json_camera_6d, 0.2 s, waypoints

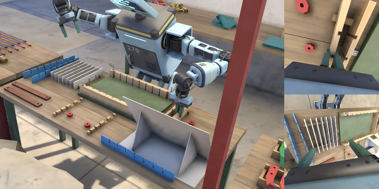R -443 -387 1953, 30 92 25, 81 -11 -58, 110. L 199 107 1670, -5 86 51, -81 -33 47, 13. Base. Camera 960, 5 -86 -51
{"right": {"position": [-0.443, -0.387, 1.953], "rotation": [0.502, -0.378, 0.778, 0.810, -0.110, -0.576], "gripper": 0.110}, "left": {"position": [0.199, 0.107, 1.670], "rotation": [-0.578, 0.393, -0.715, -0.814, -0.335, 0.475], "gripper": 0.013}, "base": [0.000, 0.000, 0.000]}

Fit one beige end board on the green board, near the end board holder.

{"right": {"position": [-0.443, -0.387, 1.953], "rotation": [0.502, -0.378, 0.778, 0.810, -0.110, -0.576], "gripper": 0.110}, "left": {"position": [0.199, 0.095, 1.663], "rotation": [-0.578, 0.393, -0.715, -0.814, -0.335, 0.474], "gripper": 0.000}, "base": [0.000, 0.000, 0.000]}
